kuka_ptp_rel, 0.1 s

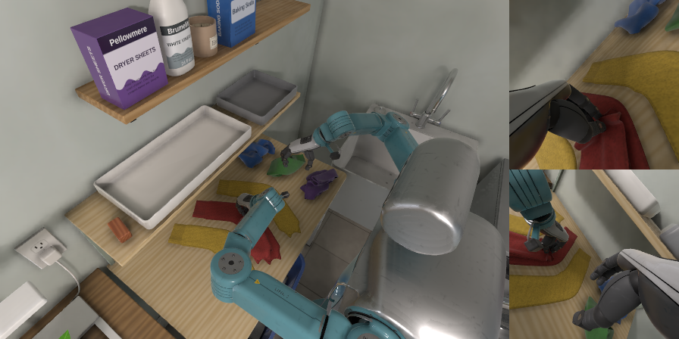R joints 84 60 -56 129 -108 84 -136, 454 -208 1063, 0 0 -100, 93 36 0, 60, tips 15 9 124, 21 85 126, 4 85 125. L joints 94 9 -103 91 47 -73 89, 537 -29 894, 0 0 -100, -100 9 0, 0, tips 17 -42 123, 21 -57 126, 4 -55 124. Torso joints 283. Base. Camera 205 432 1787, 37 -55 -75, -81 -58 3

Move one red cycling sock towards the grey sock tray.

R: GRIP(60.4)
L: PTP_REL {A1 -0.18, A2 -0.36, A3 0.00, A4 -0.71, A5 -0.02, A6 0.24, A7 -0.23}
L: GRIP(0.4)
